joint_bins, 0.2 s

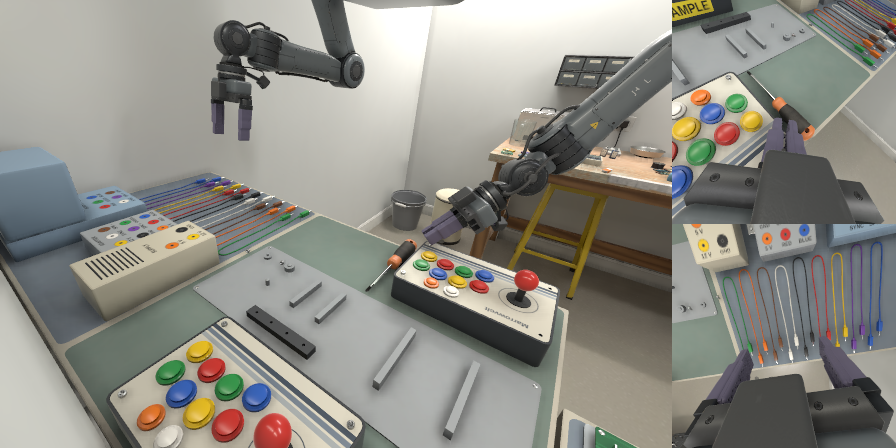R joints -31 -6 8 136 8 -95 -19, 275 -290 223, 17 0 -99, 0 -100 0, 94. L joints -29 62 -53 105 15 7 22, 171 232 74, 50 -58 -64, -76 -65 0, 8. Torso joints 652. Base. Camera 753 401 400, -71 -52 -48, -60 80 4

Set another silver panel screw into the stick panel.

128 128 128 128 128 128 128 255 129 126 128 125 127 130 128 0 128 128 128 128
